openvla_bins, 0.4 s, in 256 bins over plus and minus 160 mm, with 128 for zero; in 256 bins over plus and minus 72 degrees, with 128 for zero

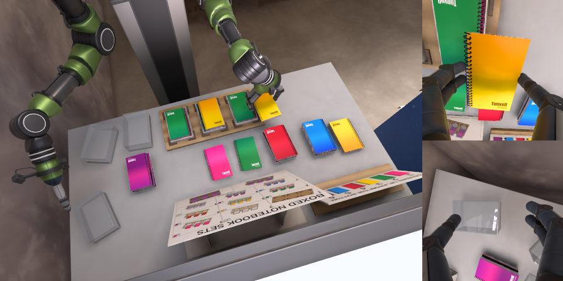R -466 162 747, -14 71 69, -60 -62 51, 102, tips 0 -60 146, 12 59 147, -12 59 146. L 198 -146 903, 9 40 91, 95 -32 5, 78, tips 0 47 145, 12 -48 147, -12 -48 147. Base. Camera 881, -6 -40 -91

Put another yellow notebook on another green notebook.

128 128 128 128 128 128 207 128 128 128 128 128 128 128 128 128 88 117 152 127 128 131 128 128 128 128 128 128 128 128 128 128 128 128 128
